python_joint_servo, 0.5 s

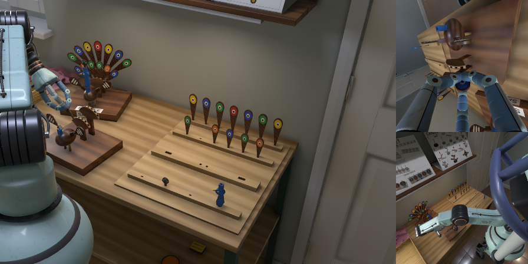R joints -47 63 60 -30 91 9, 429 313 145, -2 -70 -72, 65 54 -54, 0, tips 0 -6 145, 6 2 143, -8 6 146. Torso joints 314. Base. Camera -496 -694 919, 74 38 -56, 47 -88 3
arm.servo_j([-0.829, 1.101, 1.043, -0.523, 1.592, 0.159])
arm.gripper.move(0.000)
arm.move_thumb(0.000, -0.006, 0.145)
arm.move_index(0.006, 0.002, 0.143)
arm.move_middle(-0.008, 0.006, 0.146)
torso.move(0.314)
base.move(0.000, 0.000, 0.000)

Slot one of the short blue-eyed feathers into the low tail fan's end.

arm.servo_j([-0.828, 1.099, 1.048, -0.523, 1.590, 0.159])
arm.gripper.move(0.002)
arm.move_thumb(0.000, -0.008, 0.145)
arm.move_index(0.009, 0.003, 0.143)
arm.move_middle(-0.010, 0.007, 0.146)
